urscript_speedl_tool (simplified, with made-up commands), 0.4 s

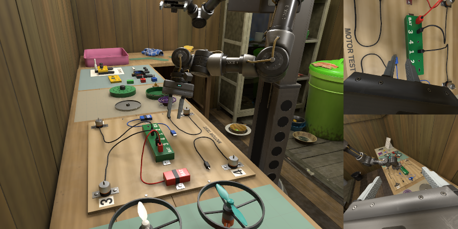R 5 9 1309, -11 25 -96, -99 -7 10, 110. L 7 366 802, -15 89 -44, -98 -18 -2, 27. Base. Camera 449, 0 41 91, 100 0 0

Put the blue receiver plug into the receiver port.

right: speedl(in_tool([0.000, 0.000, 0.000, 0.00, 0.00, 0.00]), a=5)
right: rq_move(0)
left: speedl(in_tool([-0.059, -0.002, 0.048, 0.55, 0.16, -0.30]), a=5)
left: rq_move(193)
set_base([0.000, 0.000, 0.000])
